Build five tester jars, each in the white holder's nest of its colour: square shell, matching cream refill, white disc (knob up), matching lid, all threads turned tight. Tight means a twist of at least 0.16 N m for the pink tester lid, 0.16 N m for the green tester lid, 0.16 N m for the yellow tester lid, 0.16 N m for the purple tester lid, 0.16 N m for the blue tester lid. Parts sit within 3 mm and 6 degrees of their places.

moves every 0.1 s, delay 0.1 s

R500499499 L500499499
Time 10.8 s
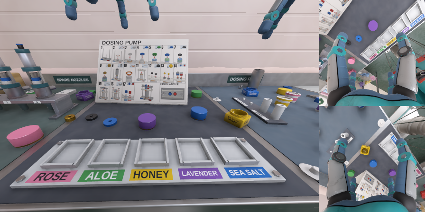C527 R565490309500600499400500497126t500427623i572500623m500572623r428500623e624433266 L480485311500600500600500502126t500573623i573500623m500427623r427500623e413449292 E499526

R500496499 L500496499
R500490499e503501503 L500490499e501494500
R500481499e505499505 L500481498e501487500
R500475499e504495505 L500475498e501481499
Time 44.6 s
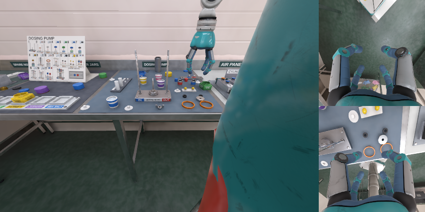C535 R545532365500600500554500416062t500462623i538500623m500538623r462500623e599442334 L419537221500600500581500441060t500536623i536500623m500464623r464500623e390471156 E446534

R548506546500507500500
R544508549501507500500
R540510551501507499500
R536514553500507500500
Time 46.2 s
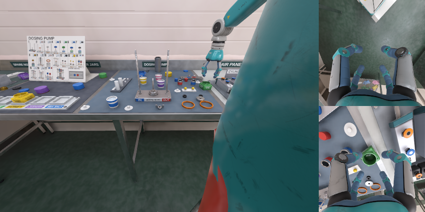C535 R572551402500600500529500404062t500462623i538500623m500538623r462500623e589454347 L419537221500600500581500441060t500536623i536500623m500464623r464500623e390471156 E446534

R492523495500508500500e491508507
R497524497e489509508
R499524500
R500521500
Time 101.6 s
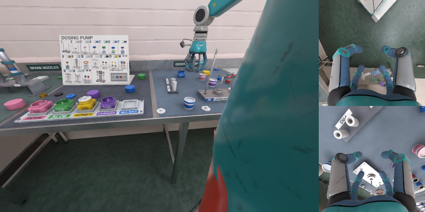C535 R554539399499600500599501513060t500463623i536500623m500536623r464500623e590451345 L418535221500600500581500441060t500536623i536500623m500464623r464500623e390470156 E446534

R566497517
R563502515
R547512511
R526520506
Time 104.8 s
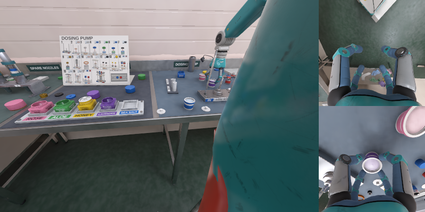C535 R582559407500600500599500515044t500471623i529500623m500529623r471500623e586462350 L418536221500600500581500441060t500536623i536500623m500464623r464500623e390470156 E446534

R500496500500502500500t500505500i495500500m500495500r505500500
R500490499t500502499i496500499m500496499r503500499
R499483499t500505498i491500497m500491497r508500497
R493473498500498500500t500507497i489500496m500488496r511500496
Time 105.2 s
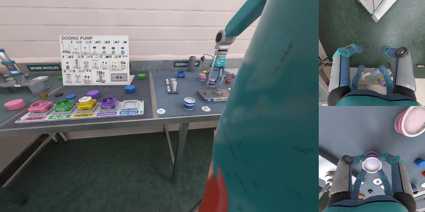C535 R582557407500600500599500514041t500473623i527500624m500528624r473500624e587460349 L418536221500600500581500441060t500536623i536500623m500464623r464500623e390470156 E446534

R484466496500496500500m500489496r510500496
R466470491500491500500i490500496
R449478487500487500500
R441485484500485500500
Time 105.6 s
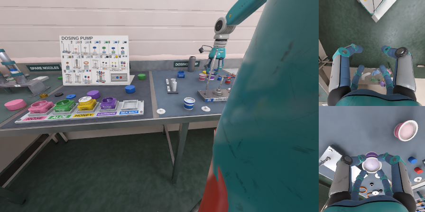C535 R571545405500600500597500523040t500474623i526500623m500527623r473500623e589453346 L418536221500600500581500441060t500536623i536500623m500464623r464500623e390470156 E446534

R440488483500484500500
R439490481500484501500
R440491480500485501500
R440492479500484500500
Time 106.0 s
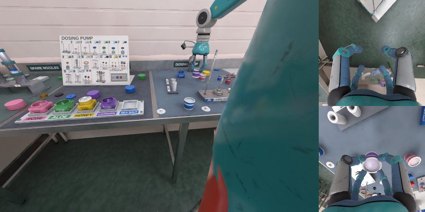C535 R549541398500600500590500543040t500474623i526500623m500527623r473500623e587453347 L418536221500600500581500441060t500536623i536500623m500464623r464500623e390470156 E446534

R441492478500484500500
R442492477499485500500
R442492476499484501500e471505513
R442492475500484501500e467505513
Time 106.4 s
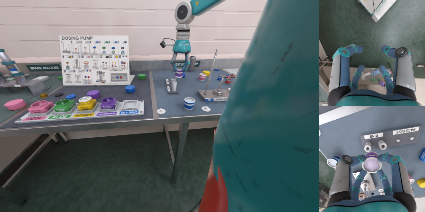C535 R520538387500600499576500565040t500474623i526500623m500527623r473500623e575456353 L418536221500600500581500441060t500536623i536500623m500464623r464500623e390470156 E446534

R442491474500484500500
R443492472500484500500
R444493471500484500500
R445493471500485500500
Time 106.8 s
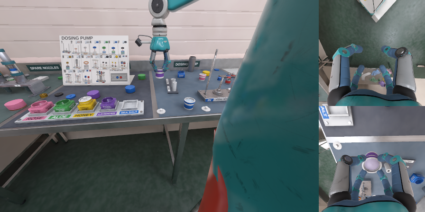C535 R495535376500600500558500581040t500474623i526500623m500527623r473500623e560460358 L418536221500600500581500441060t500536623i536500623m500464623r464500623e391470156 E446534

R445494469500485501500
R446495468500484501500
R446496468500484500500
R447498467500484500500e448505494
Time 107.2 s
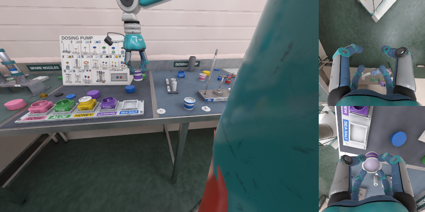C535 R472533363500600500538500593040t500474623i526500623m500527623r473500623e539464359 L418536221500600500581500441060t500536623i536500623m500464623r464500623e391470156 E446534

R448501465500484500500
R454508468500486501500
R462515473500489501500
R478519484500493500500
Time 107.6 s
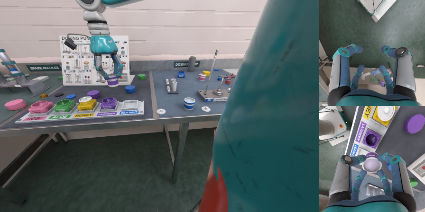C535 R450536349500600500517500599040t500474623i526500623m500527623r473500623e519468354 L419536221500600500581500441060t500536623i536500623m500464623r464500623e391470156 E446534

R493520494
R501513500
R502505500
hold
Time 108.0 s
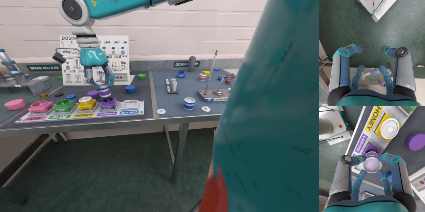C535 R447543346501600499513501599040t500474623i526500623m500527623r473500623e516471353 L419536221500600500581500441060t500536623i536500623m500464623r464500623e391470156 E446534

hold
hold
hold
hold
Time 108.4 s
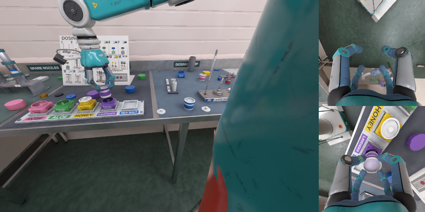C535 R447543346500600499513501599040t500474623i526500623m500527623r473500623e516471353 L418536221500600500581500441060t500536623i536500623m500464623r464500623e391470156 E446534

hold
R502498500
hold
hold
R500499499
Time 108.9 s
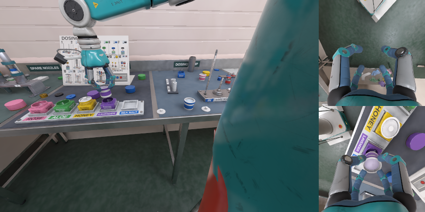C535 R447543347500600499513500599040t500474623i526500623m500527623r473500623e517471353 L418536221500600500581500441060t500536623i536500623m500464623r464500623e391470156 E446534

hold
R501501499
R502504500
R501507500
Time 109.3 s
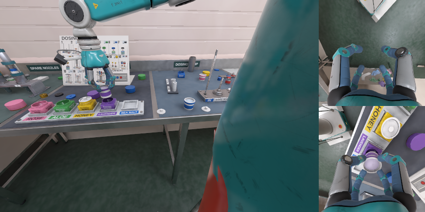C535 R447544346500600499513501599040t500474623i526500623m500527623r473500623e517472353 L418536221500600500581500441060t500536623i536500623m500464623r464500623e391470156 E446534

R501508500
R501511499
R501515499
R500516500
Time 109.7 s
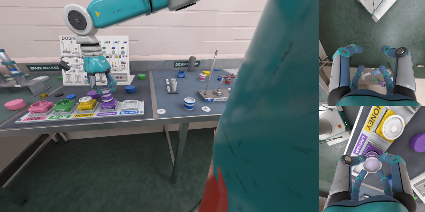C535 R447550346500600499513501599040t500474623i526500623m500527623r473500623e516475352 L418536221500600500581500441060t500536623i536500623m500464623r464500623e391470156 E446534

R500514500i490499497r509499498
R501510499
R501506499
R501503500
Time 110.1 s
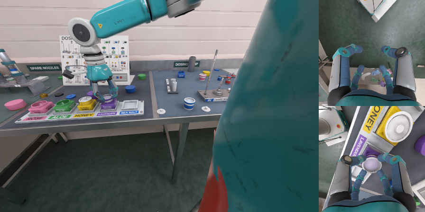C535 R447555346500600499513501599040t500474623i526500623m500527623r473500623e515478352 L418536221500600500581500441060t500536623i536500623m500464623r464500623e391470156 E446534

R501501500
hold
hold
Rt500505498i493499498m500492497r507499498
R501498499500501500500t500502499i498500499m500497499r502500499
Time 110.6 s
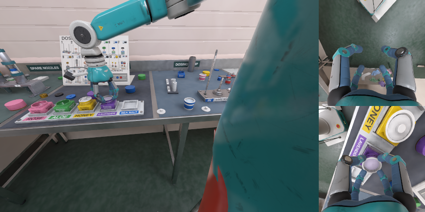C535 R447556347500600499513501599040t500474623i526500623m500527623r473500623e515478352 L418536221500600500581500441060t500536623i536500623m500464623r464500623e391470156 E446534

R500498499500502500500t500499500i501500500m500501500r499500500
Rt500498500i502500500m500502500r498500500
R501494500t500497500i503500500m500503500r497500500
R502488501501499500500t500496500i504500500m500504500r496500500
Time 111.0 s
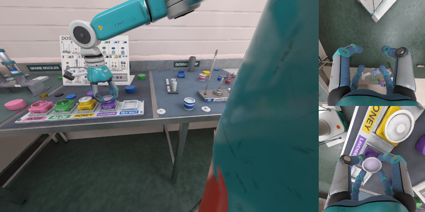C535 R447555347500600499514501599045t500471623i529500623m500529623r471500624e515478352 L418536221500600500581500441060t500536623i536500623m500464623r464500623e391470156 E446534

R508482510501502500500t500496500i504500500m500504500r495500500
R516479522500507500500i503500500r497500500
R527481539499513501500
R537486549500516501500t500499500
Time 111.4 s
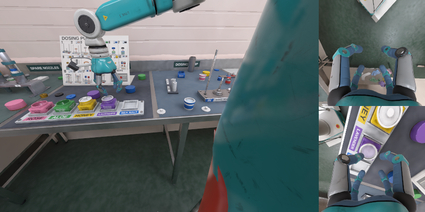C535 R453547356500600500524500597052t500467623i533500623m500533623r467500624e523473355 L418536221500600500581500441060t500536623i536500623m500464623r464500623e391470156 E446534

R543492553500518500500
R545494552500519500500
R548496550500520500500
R550496547500520500500e533492504
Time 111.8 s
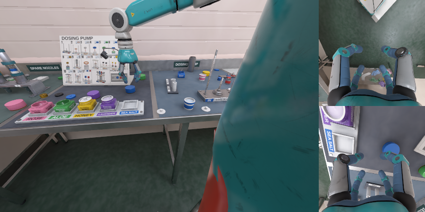C535 R472545379500600500550501587053t500467623i533500623m500533623r467500624e539471359 L418536221500600500581500441060t500536623i536500623m500464623r464500623e391470156 E446534

R552497544500519500500
R556497542500519500500
R558497537500519500500
R560496534500519500500
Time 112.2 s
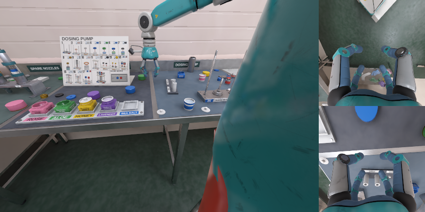C535 R495545397499600499573501569053t500467623i533500623m500533623r467500624e553469359 L419537221500600500581500441060t500536623i536500623m500464623r464500623e391471156 E446534

R562497528500519499500
R564497524500519499500
R566497519500519500500
R568497514501519500500
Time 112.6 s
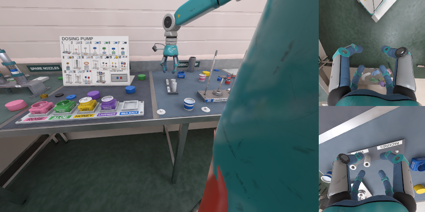C535 R523544408500600499589500545053t500467623i533500623m500533623r467500624e568466357 L419537221500600500581500441060t500536623i536500623m500464623r464500623e391471156 E446534

R568497508501519500500
R569497504500519500500
R569497499500519500500
R569497495500519500500
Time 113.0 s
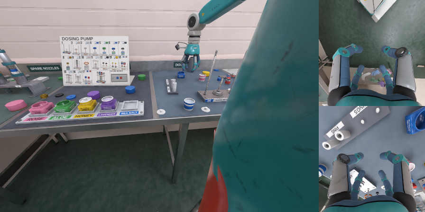C535 R548544411500600500598500521053t500467623i533500623m500533623r467500624e579461353 L418537221500600500581500441060t500536623i536500623m500464623r464500623e391471156 E446534

R568497490500519500500
R568496486500519500500
R567497483500519500500
R566498480500519500500
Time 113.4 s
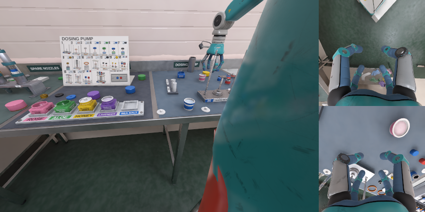C535 R581543405500600500599500489053t500467623i533500623m500533623r467500624e592451344 L418537221500600500581500441060t500536623i536500623m500464623r464500623e390471156 E446534

R565501477500519500500e514487484
R559505476500517500500
R543514482500513500500
R527521489499508500500
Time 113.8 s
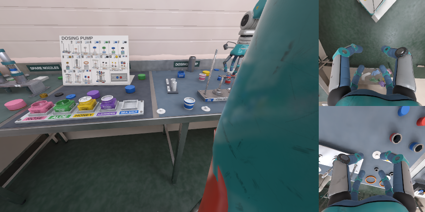C535 R605545396500600501594500465053t500467623i533500623m500533623r467500624e596447339 L418536221500600500581500441060t500536623i536500623m500464623r464500623e390470156 E446534

R511519495499503500500
R503510498
hold
hold
